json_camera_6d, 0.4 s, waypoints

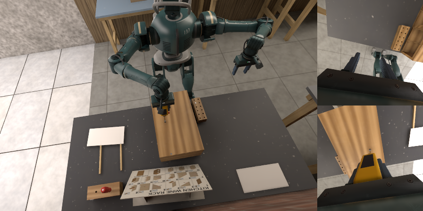R 28 21 889, 8 50 86, -99 16 0, 42. L 481 -200 969, 6 49 87, -99 15 -2, 58. Base. Camera 1105, -8 -48 -87
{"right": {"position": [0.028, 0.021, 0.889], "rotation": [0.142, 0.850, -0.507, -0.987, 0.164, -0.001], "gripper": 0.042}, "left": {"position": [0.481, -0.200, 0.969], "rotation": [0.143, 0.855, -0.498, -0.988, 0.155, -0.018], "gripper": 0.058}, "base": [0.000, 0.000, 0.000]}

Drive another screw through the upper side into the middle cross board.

{"right": {"position": [0.028, 0.032, 0.906], "rotation": [0.123, 0.860, -0.495, -0.989, 0.146, 0.008], "gripper": 0.032}, "left": {"position": [0.481, -0.197, 0.969], "rotation": [0.143, 0.857, -0.495, -0.988, 0.155, -0.017], "gripper": 0.058}, "base": [0.000, 0.000, 0.000]}
